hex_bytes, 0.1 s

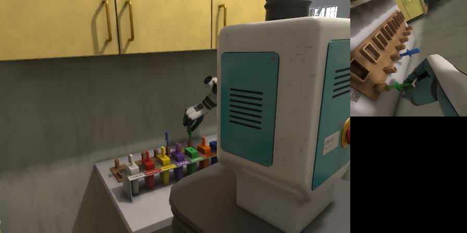R 59 408 1151, -28 90 33, -88 -10 -47, 0, tips 15 35 125, 16 55 127, 6 44 74, -10 41 66, -21 39 59. Base. Camera 517, -1 28 96, 100 3 0

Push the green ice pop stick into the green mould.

7F48057E4800800800FF88008008008077DA7F7800800800800800800800800800800800800
